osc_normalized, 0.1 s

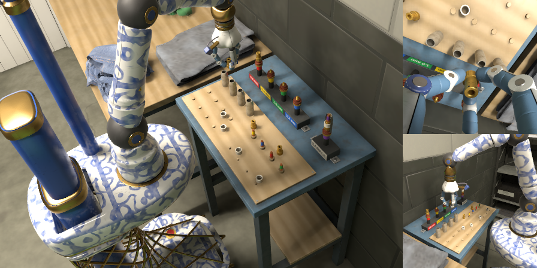R 458 157 179, 0 1 -100, 9 100 1, 15, tips 0 -15 146, 14 8 146, -14 8 146. Base. Camera 1 -877 1101, 19 65 -74, 89 -43 -14

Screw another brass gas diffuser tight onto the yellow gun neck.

[0.083, -0.015, 0.031, 0.000, 0.000, 0.313, 0.99, 0.000, 0.000, 0.000, 0.000, 0.000, 0.000, 0.000, 0.000, 0.000, 0.000, 0.000, 0.000]
